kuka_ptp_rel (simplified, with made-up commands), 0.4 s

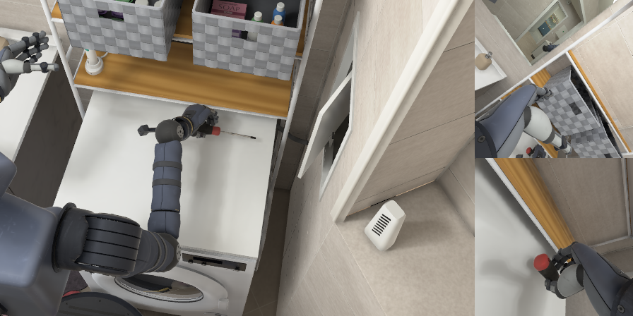R joints 16 11 -9 89 -18 -59 9, 633 -321 72, 15 -39 -91, 98 -2 18, 26, tips 15 27 124, 21 68 126, 4 68 125, -12 63 122, -28 65 109. L joints 49 23 -45 145 5 -92 144, 491 -4 509, 55 -83 -3, -81 -55 21, 96, tips 15 12 123, 21 -106 124, 4 -106 125, -13 -107 122, -28 -104 102. Torso joints 863. Camera -220 -476 1442, 49 3 -87, 15 -99 6

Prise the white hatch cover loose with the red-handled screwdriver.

R: PTP_REL {A1 2.46, A2 0.71, A3 -4.88, A4 -9.58, A5 -3.05, A6 3.59, A7 7.64}
R: GRIP(11.4)
L: PTP_REL {A1 -0.04, A2 -0.04, A3 -0.07, A4 -0.05, A5 -0.09, A6 0.03, A7 0.01}
